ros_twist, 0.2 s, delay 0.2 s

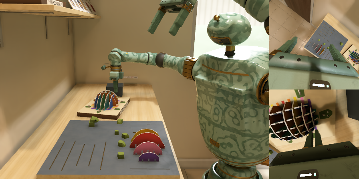R 385 -625 92, 0 1 -100, -60 -80 0, 8. L 522 106 473, 53 0 -85, 0 -100 0, 110. Base. Camera 916 751 490, -42 -87 -26, -90 43 2

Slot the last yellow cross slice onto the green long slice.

right_twist: {linear: {x: 0.024, y: 0.238, z: 0.009}, angular: {x: 0.00, y: 0.00, z: 0.07}}
right_gripper: {position: 0.009}
left_twist: {linear: {x: 0.000, y: 0.000, z: 0.000}, angular: {x: 0.00, y: 0.00, z: 0.00}}
left_gripper: {position: 0.110}
cmd_vel: {linear: {x: 0.000, y: 0.000}, angular: {z: 0.00}}
